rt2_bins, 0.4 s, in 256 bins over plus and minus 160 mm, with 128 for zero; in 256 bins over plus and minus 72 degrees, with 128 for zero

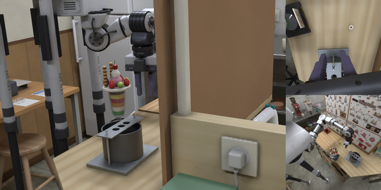R 560 -296 170, 0 -1 -100, 100 4 0, 30. Base. Camera 1065 -1463 551, -39 87 -29, 92 39 -6

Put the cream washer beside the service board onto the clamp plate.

0 140 198 123 128 129 140 185 128 128 128
